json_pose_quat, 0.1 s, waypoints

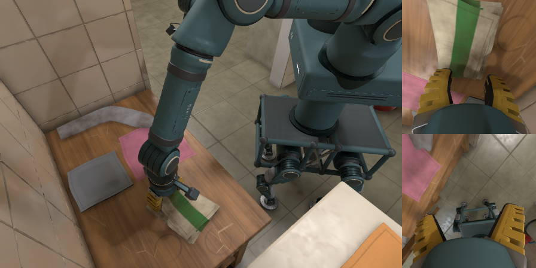R 518 20 757, 0 0 -100, 0 -100 0, 87. L 527 483 628, 8 -4 -100, 51 86 1, 56. Camera 367 764 1231, 12 -64 -76, -99 -16 -3
{"right": {"position": [0.518, 0.020, 0.757], "rotation": [0.000, -1.000, 0.000, 0.000], "gripper": 0.087}, "left": {"position": [0.527, 0.483, 0.628], "rotation": [0.043, 0.265, 0.963, -0.009], "gripper": 0.056}}

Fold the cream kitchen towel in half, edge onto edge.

{"right": {"position": [0.517, 0.020, 0.757]}, "left": {"position": [0.518, 0.477, 0.653], "rotation": [0.088, 0.264, 0.960, -0.022], "gripper": 0.072}}
